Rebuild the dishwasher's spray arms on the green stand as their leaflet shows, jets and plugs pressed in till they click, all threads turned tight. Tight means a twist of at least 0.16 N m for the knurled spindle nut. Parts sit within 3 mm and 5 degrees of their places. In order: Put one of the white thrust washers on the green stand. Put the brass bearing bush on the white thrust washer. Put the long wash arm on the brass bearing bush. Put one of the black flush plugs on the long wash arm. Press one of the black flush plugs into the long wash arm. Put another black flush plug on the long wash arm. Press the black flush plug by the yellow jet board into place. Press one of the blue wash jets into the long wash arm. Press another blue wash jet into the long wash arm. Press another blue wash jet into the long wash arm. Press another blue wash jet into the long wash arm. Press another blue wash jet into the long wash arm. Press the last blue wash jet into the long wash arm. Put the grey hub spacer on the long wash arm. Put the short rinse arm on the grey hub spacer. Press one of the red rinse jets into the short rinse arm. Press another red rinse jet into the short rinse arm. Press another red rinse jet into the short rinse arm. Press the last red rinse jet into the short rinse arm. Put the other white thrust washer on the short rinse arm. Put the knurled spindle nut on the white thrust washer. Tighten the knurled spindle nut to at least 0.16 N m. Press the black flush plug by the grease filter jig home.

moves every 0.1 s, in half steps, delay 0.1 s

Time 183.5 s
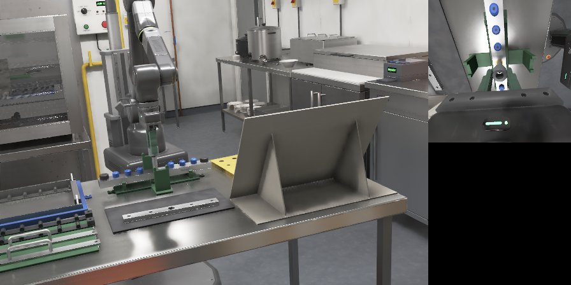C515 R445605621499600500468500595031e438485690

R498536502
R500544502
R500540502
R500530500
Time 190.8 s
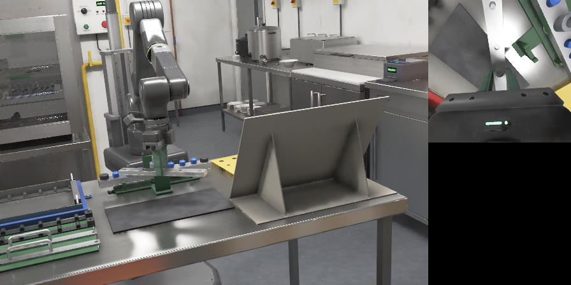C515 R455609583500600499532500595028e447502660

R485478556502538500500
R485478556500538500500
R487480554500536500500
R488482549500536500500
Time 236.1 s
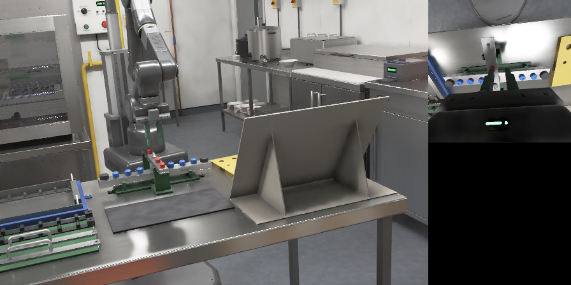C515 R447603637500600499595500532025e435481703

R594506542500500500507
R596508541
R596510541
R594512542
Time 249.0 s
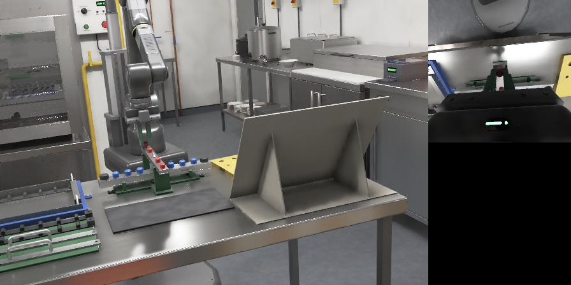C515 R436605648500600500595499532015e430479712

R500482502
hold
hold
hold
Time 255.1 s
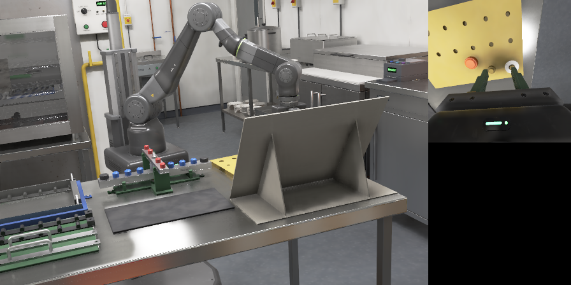C515 R560616655499600500595501532052e494507698

R520514500
R506508501
hold
hold
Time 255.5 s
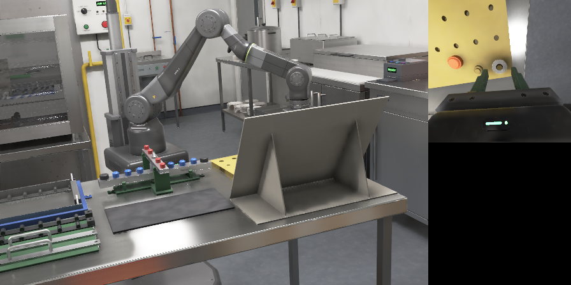C515 R567619656500600500595500532052e499512697

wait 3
R496496499
R494496499
hold
hold
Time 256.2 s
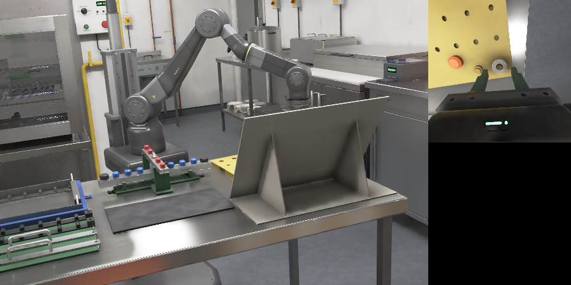C515 R566619655500600500595500532052e499512697

hold
R496512501
R496528501
R496534501
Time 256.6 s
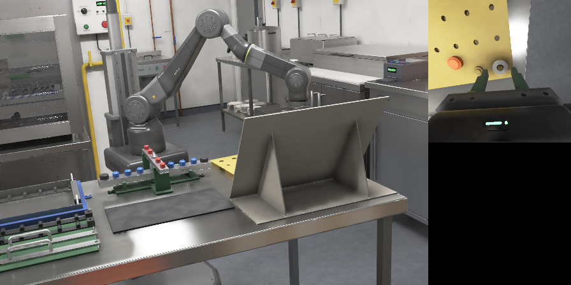C515 R566621655500600500595500532052e499512697

R496530501
R496516501
R498504500
hold
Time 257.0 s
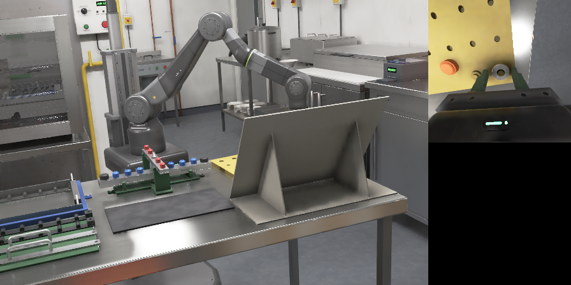C515 R566626655500600500595500532052e501515696

R498498502500500500460
R498498502500500500460
R498498500500500500460
hold
hold
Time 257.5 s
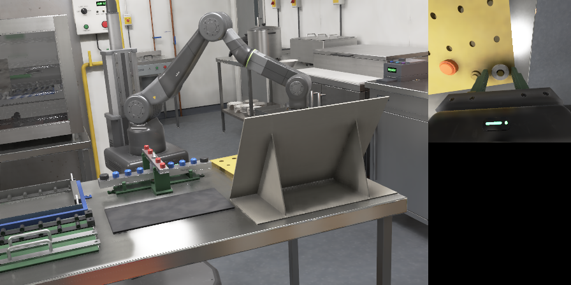C515 R566626656500600500595500532043e501515696

R496498501500500500490
R496498501500500500490
R496498501500500500490
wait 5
R496484501
R494470501
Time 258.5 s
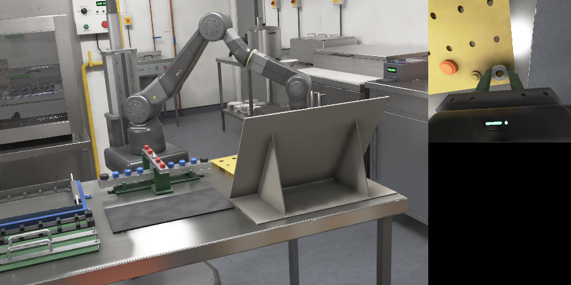C515 R566626656500600500595500532038e501515696

R483466497
R470468492
R441470483
R416472478
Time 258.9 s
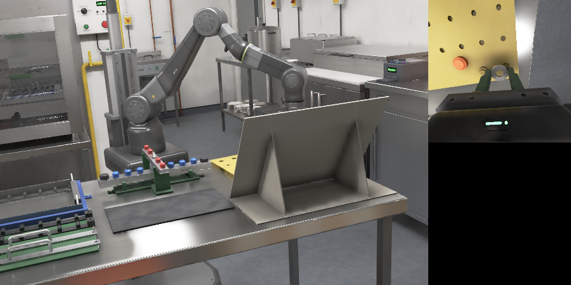C515 R561619654500600500595500532038e497511697

R403474475
R399476474
R396480472
R396482472
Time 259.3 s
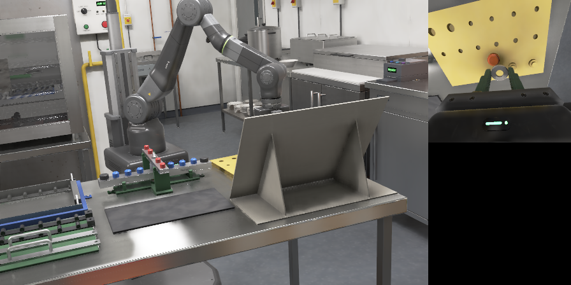C515 R540614648500600500595500532038e484501695

R396482472
R397482474
R397482474498500500500
R396482472
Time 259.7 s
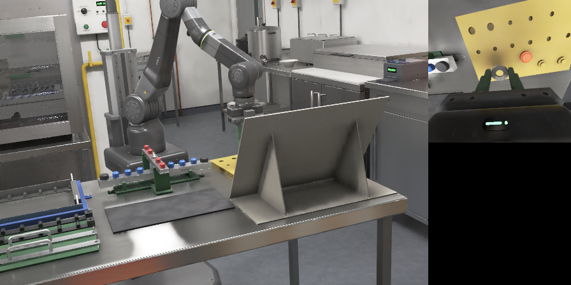C515 R518611642500600500595500533038e471493694

R396482472
R396482472
R396482472
R397482474
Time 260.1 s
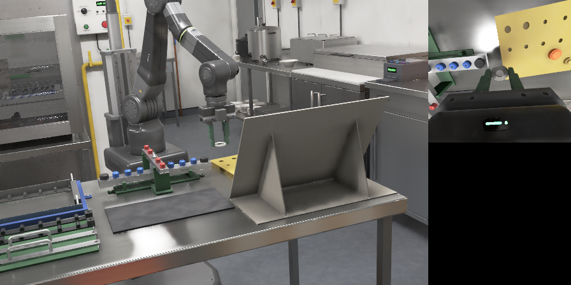C515 R495607635501600500595500533038e458488694

R399484474
R398484472
R398482472
R401484473
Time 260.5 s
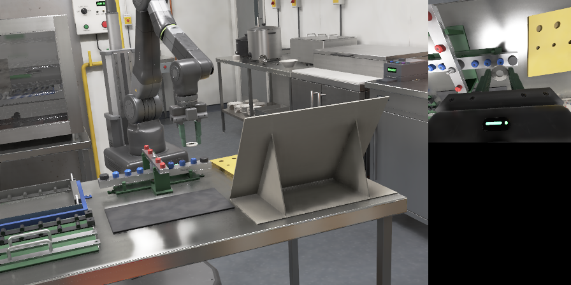C515 R472603629501600500595499533038e447485695

R405486475
R409488476
R422494479
R439500482
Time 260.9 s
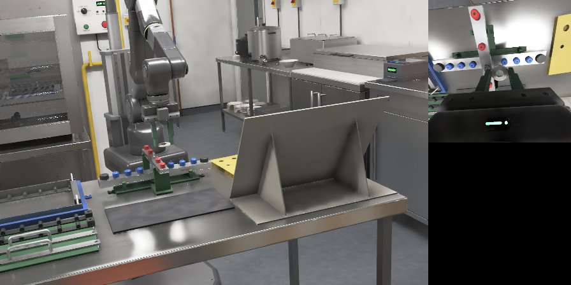C515 R452601624501600500595499533038e439483695

R463506489
R485512495
hold
R500502502
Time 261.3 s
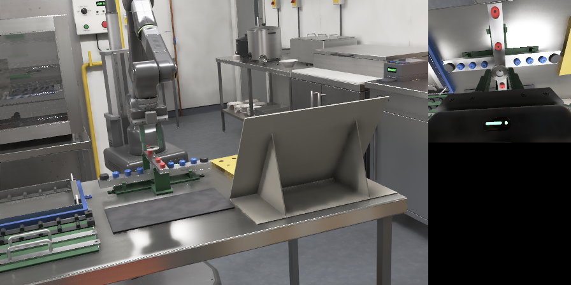C515 R445603621500600500595500533038e437484692

hold
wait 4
R502500502
hold
hold
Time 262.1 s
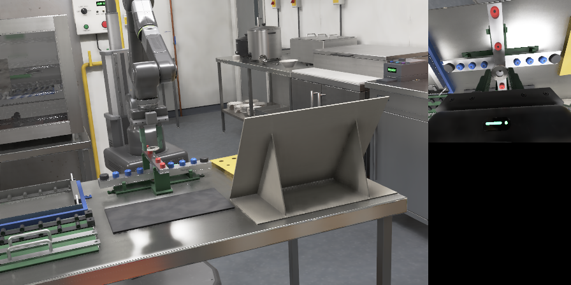C515 R445603622500600500595500532038e437484692

hold
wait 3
R500508500
R500518500
R498522502
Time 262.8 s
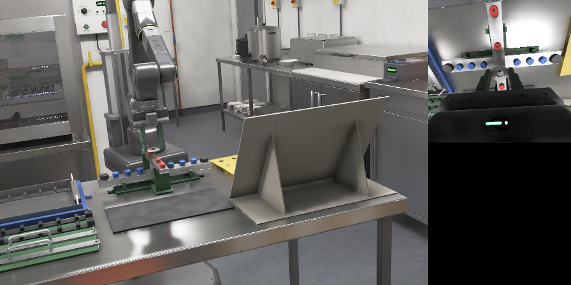C515 R445604621500600500595500533038e437484691

R498520502
R500520502
R500518502
R500510502
